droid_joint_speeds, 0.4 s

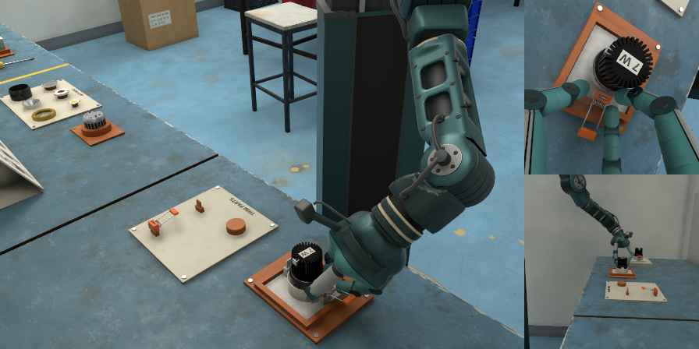R joints 8 19 43 -55 -61 -118, 387 -172 44, -39 -29 -87, -60 80 0, 26, tips 0 -37 152, 12 7 153, -12 7 152. Torso joints 837. Base. Camera 889 -272 555, -84 1 -54, 5 100 -5

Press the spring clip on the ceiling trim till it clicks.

[-0.05, -0.16, 0.43, 0.12, -0.20, -0.21, 0.82, 0.000, 0.000, 0.000, 0.000, 0.000, 0.000, 0.000, 0.000, 0.000, 0.000, 0.000, 0.000, 0.000]
